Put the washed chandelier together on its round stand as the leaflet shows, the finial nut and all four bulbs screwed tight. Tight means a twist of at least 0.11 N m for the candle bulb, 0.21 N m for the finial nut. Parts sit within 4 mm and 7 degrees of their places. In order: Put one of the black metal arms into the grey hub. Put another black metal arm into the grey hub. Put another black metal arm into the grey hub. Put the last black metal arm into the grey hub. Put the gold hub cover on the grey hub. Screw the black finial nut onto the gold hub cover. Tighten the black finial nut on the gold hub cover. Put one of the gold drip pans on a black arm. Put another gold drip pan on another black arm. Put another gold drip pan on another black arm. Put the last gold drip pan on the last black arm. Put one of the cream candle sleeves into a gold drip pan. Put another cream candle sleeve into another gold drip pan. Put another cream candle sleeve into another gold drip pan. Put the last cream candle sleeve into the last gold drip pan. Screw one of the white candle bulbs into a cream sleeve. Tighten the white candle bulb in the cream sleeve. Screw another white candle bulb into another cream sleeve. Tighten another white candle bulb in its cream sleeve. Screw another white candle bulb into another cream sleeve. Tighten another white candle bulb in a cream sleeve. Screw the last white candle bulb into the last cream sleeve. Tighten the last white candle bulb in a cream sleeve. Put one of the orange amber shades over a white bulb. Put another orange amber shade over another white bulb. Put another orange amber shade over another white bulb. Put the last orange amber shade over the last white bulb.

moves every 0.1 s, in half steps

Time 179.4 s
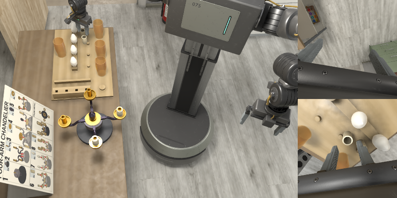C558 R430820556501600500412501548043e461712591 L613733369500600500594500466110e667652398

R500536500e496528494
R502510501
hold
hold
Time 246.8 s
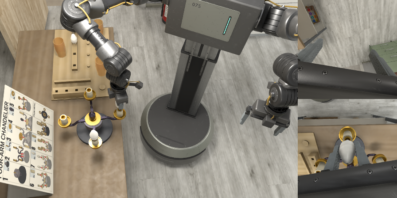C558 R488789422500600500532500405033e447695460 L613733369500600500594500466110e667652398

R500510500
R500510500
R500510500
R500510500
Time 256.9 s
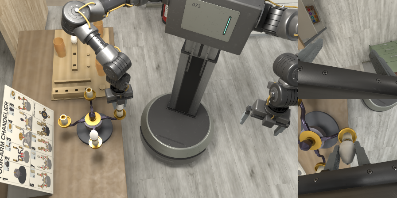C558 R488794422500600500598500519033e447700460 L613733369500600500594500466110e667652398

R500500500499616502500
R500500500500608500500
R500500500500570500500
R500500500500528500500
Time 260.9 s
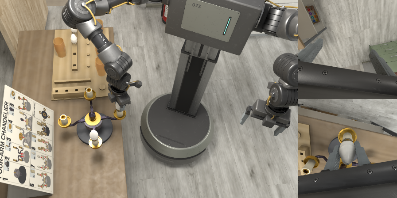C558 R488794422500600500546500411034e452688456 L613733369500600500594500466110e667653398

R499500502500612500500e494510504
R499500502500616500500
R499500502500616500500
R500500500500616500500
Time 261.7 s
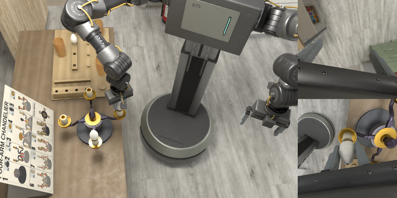C558 R488794422500600500408500461034e449694458 L613733368500600500594500466110e667653398

R500500500500614500500
R500500500500616500500e497510501
R502500501500616500500
R502500501500614500500
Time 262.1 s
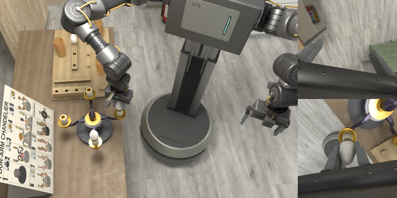C558 R488794422500600500409500541034e448696459 L613733369500600500594500466110e667652398

R502500501500616500500
R502500501500616500500e497508503
R502500501500616500500
R502500501500614500500
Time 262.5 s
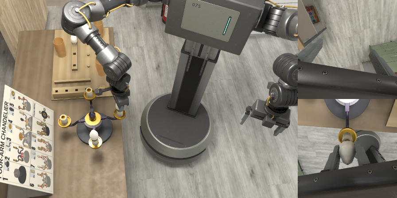C558 R488794422500600500468500595034e447699459 L613733368500600500594500466110e667652398

R502500501500616500500
R502500501500616500500e497510503
R502500501500616500500e503492497
R500500500500616500500e503488497
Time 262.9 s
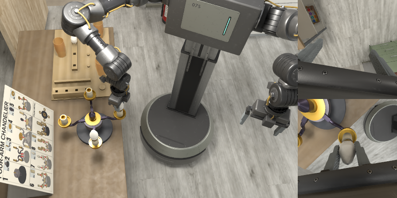C558 R488794422500600500549500587034e447700460 L613733369500600500594500466110e667653398

R500500500500614500500
R500500500500614500500
R500500500500616500500e500506500
R500500500500616500500e503492497
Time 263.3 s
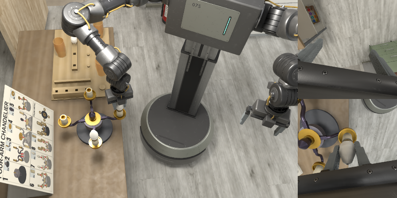C558 R488794422500600500597500524034e447701460 L613732369500600500594500466110e667652398

R500500500500616500500e503490497
R500500500500608500500
R500500500500570500500
R500500500500528500500
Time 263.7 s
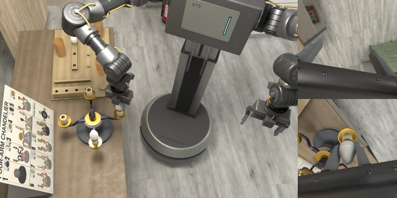C558 R488794422500600500593500463034e447701460 L613733368500600500594500466110e667652398

hold
hold
R500500500500496500510
R500500500500486500500
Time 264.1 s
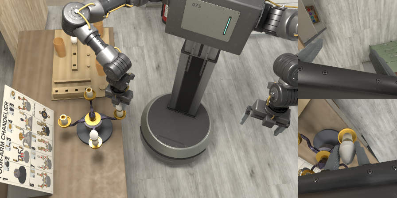C558 R488794422500600500594500465034e447701460 L613733369500600500594500466110e667652398

R500500500500448500500
R500500500500410500500e507486494
R500500500500392500500
R500500500500388500500
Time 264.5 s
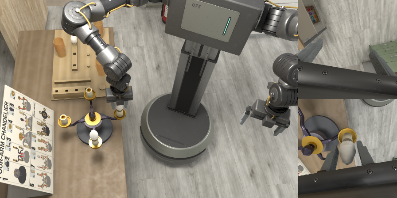C558 R488794422500600500597500526044e448699459 L613733368500600500594500466110e667653398

R500498500500386500500e503486497
R500500500500386500500
R499500502500384500500
R500500500500386500500e503486497
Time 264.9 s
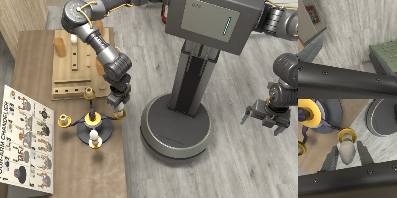C558 R488794422500600500547500588044e448697459 L613733368500600500594500466110e667653399

R500498500500386500500
R502500501500386500500
R502500501500386500500e507482494
R500500500498388499500
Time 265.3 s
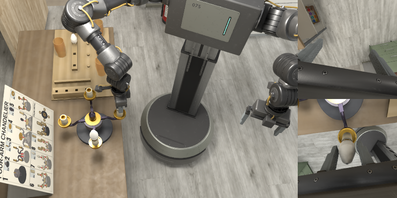C558 R488794422500600500468500595044e450694458 L613733369500600500594500466110e667653398

R500498500500388500500
R499500502500396500485
R500500500500436500500
R500500500500488500500
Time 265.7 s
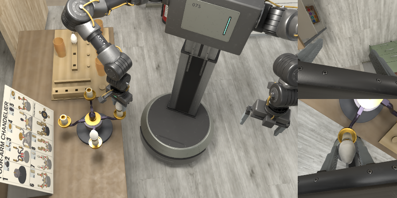C558 R488794422500600500422500562037e450692457 L613733369500600500594500466110e667653398

R500500500500546500500e500500500
R499500502500590500500
R499500502500610500500
R499500502500616500500
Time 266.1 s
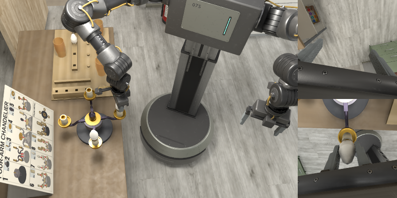C558 R488794422500600500472500596034e449694458 L613733368500600500594500466110e667653398

R499500502500616500500e497510503
R499500502500614500500
R499500502500614500500
R499500502500616500500
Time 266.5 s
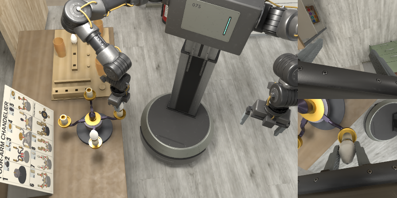C558 R488795422500600500552500585034e448696459 L613733368500600500594500466110e667653398

R498500504500616500500e499510502
R498500504500608500500
R500500504500570500500
R501500503502528501500
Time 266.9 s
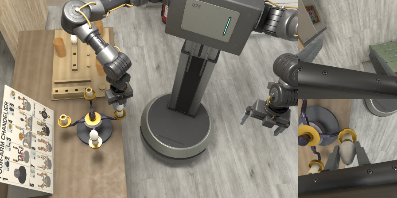C558 R487795422500600499591500541034e447698460 L613733368500600500594500466110e667653399

hold
R502500501500502500500
hold
hold
R501498503500502500515
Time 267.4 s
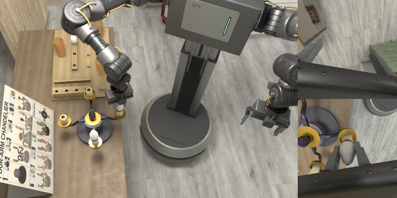C558 R488795422500600500592500540034e448698459 L613733368500600500594500466110e667653398

hold
hold
R500500500
R500496500
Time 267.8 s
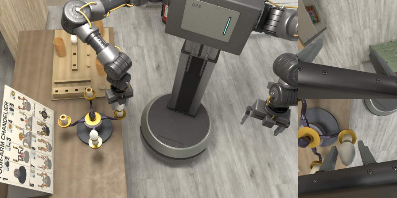C558 R488794423500600500592500539049e448698459 L613733369500600500594500466110e667653398

R498472499
R500440500
R499410502500500500503e500428515
R495398511500498500500e502406525
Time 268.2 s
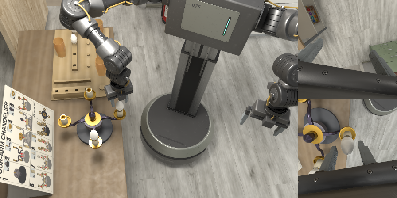C558 R487784423500600500592500539049e447691461 L613733368500600500594500466110e667653398

R481428537500488500500
R463470567500474500500
R451510583503466499500
R447534588503462499500
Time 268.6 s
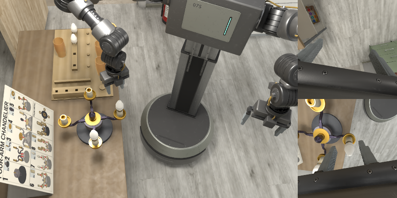C558 R481775434500600499585500553052e441683474 L614733368500600500594500466110e667653398

R448544586500462500500
R451542585500460500500
R453538589502460501500e462530590
R454536589500460500500
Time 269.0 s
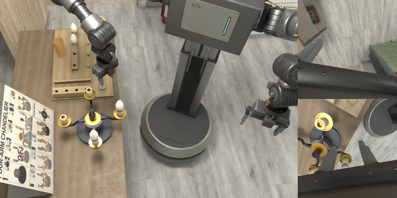C558 R471784452500600500567500575052e432690491 L613733368500600500594500466110e667653398

R451534590500460500500
R449534589500462500500
R449532589499462502500
R450532592499460502500
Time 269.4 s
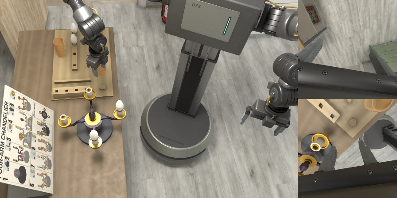C558 R460791470500600499543500590052e427699515 L613733369500600500594500466110e667653398

R451528590502460501500
R450526592502460501500
R451528590500460500500
R450528592500460500500
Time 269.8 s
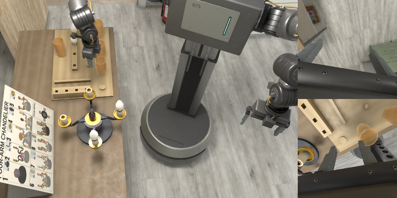C558 R450797489501600500516500599052e429707542 L613733368500600500594500466110e667653398

R448528591499460502500e537520613
R448524591499460502500e540498597
R447522593501460503500e543492590
R448520591499460502500
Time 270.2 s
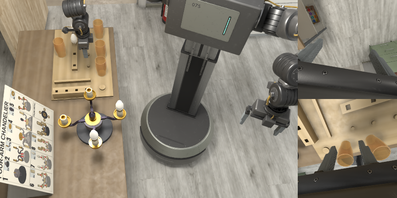C558 R439802508500600500488500599052e438709563 L613733369500600500594500466110e667653398

R449518589500460500500
R447516593502460501500
R447514593499458502500e545500560
R447514593499460502500
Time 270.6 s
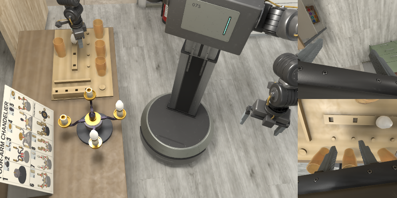C558 R429806527500600500460500592052e447709577 L613733369500600500594500466110e667653398

R449512593500460500500
R450510592502460501500
R456514579499466502500e517496521
R463522562499474502500e510502511
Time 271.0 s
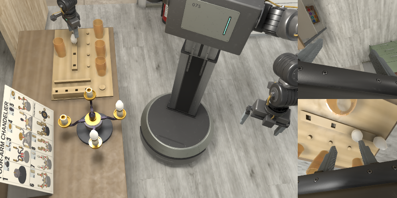C558 R419808545500600500437500578052e453707584 L613733369500600500594500466110e667653398

R477532536500484500500e501508498
R490536517e494514493
R497524503e494510493
R500508500
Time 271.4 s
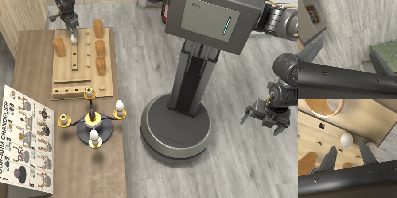C558 R415815551501600500432501573052e452709583 L613733369500600500594500466110e667653398

hold
hold
hold
hold
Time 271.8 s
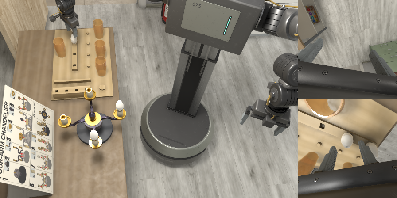C558 R415815550500600500432500573052e452709583 L613733369500600500594500466110e667652398

R502522501
R504544500
R504554500
R502552501499500502500
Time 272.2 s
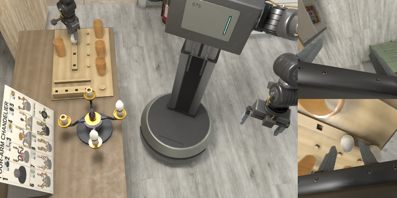C558 R416822550501600500432500573052e450711581 L613733369500600500594500466110e667652398

R502544501e493524490
R502532501
R500516500
hold
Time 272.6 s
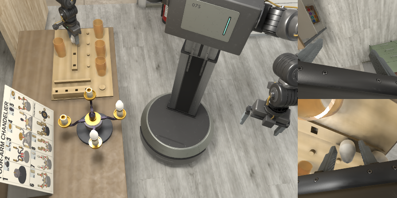C558 R416829551500600500432500573052e449715579 L613732369500600500594500466110e667653399

R501500498
R501500498500500500476
hold
hold
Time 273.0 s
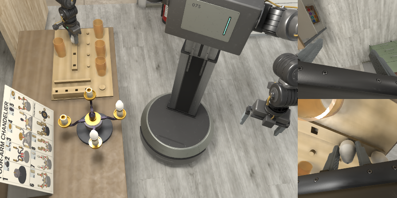C558 R416829550500600500432500573034e449715579 L613733369500600500594500466110e667653398

hold
R502498501
R502486501
R500474500
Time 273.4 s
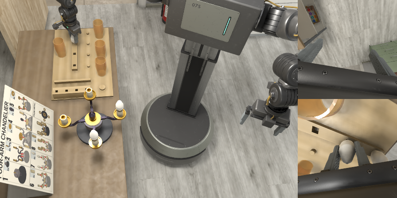C558 R416827550500600500432500573034e449714579 L613733369500600500594500466110e667653398

R500468500
R502468501
R502468501
R500470500
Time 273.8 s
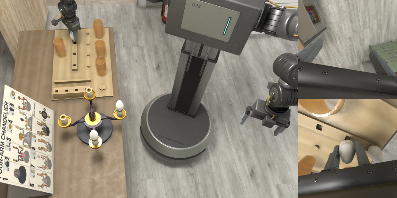C558 R416821550500600500432500573034e451711582 L613733369500600500594500466110e667653398

R500480500
hold
hold
hold
R508494473500490500500e493506492
